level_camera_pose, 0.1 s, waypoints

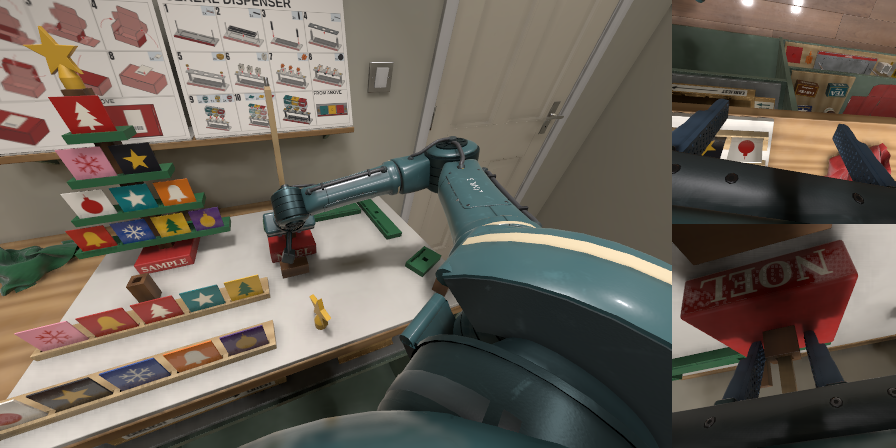R -128 376 485, -21 75 63, -95 0 -32, 42. L -443 295 -79, -17 97 19, -96 -12 -25, 110. Base. Head -44 36. Camera 440, 0 59 81, 100 0 0
R468594371479575563405500468042 L389574230483597519404488475110 B500500500 E500500

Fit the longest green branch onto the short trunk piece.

R469590368479576562405500468042
